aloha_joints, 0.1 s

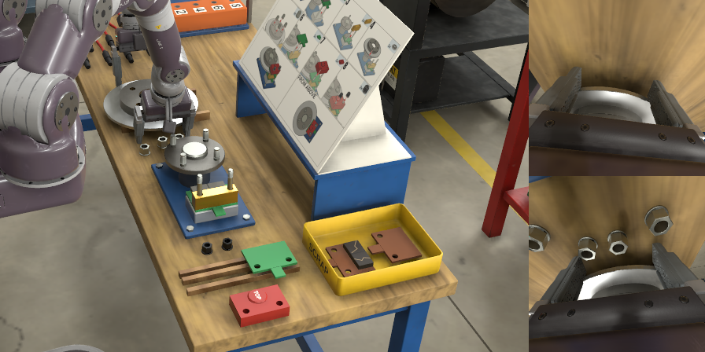R joints -44 49 36 70 51 17 -89, 378 186 17, 2 34 -94, -100 8 0, 94. L joints 39 48 40 61 18 46 -149, 397 401 22, -4 -32 -95, 99 -10 -1, 94. Torso joints 748. Base. Camera -112 -1325 1070, 35 72 -59, 91 -40 6
[0.685, 0.831, 0.701, 1.072, 0.314, 0.807, -2.606, 1.00, -0.764, 0.851, 0.624, 1.214, 0.885, 0.297, -1.558, 1.00, 0.748, 0.000, 0.000, 0.000]

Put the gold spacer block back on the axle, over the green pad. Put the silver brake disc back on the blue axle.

[0.679, 0.806, 0.712, 1.095, 0.333, 0.809, -2.607, 1.00, -0.771, 0.850, 0.615, 1.208, 0.884, 0.305, -1.553, 1.00, 0.748, 0.000, 0.000, 0.000]
